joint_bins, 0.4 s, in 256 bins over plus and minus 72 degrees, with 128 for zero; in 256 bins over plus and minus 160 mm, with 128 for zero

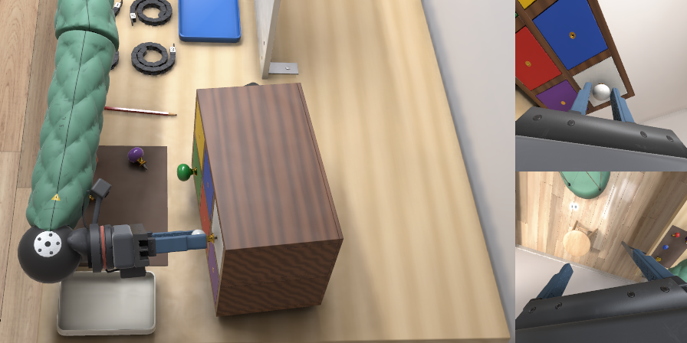R joints 107 27 -85 122 -71 93 -84, 541 48 400, 0 0 -100, 0 100 0, 110. L joints 75 41 -93 80 -6 -102 -25, 985 465 165, 47 88 0, 57 -30 76, 36. Torso joints 677. Camera 1497 42 1222, -42 43 -80, 61 79 10

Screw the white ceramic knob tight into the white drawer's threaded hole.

128 128 128 128 128 128 128 255 115 127 150 128 114 130 206 83 128
